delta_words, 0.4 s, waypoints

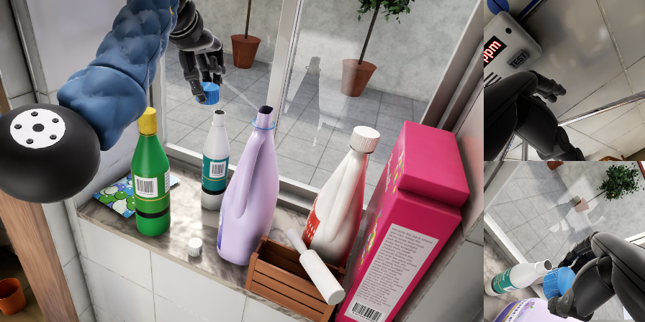R -44 260 628, 28 96 -2, 26 -6 96, 41, tips 17 17 123, 26 74 125, 6 74 124, -13 42 56. L -752 153 879, 0 100 0, -40 0 -92, 96, tips 17 13 122, 29 -106 123, 6 -107 125, -18 -107 121. Camera 630, 6 56 82, 99 -11 0

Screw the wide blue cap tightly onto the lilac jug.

R right 58 up 53 near 3 tipaway 2 ccw 11 tipright 2 close 15t501513498i499493499m500494498r500500500 L left 1 tipaway 0
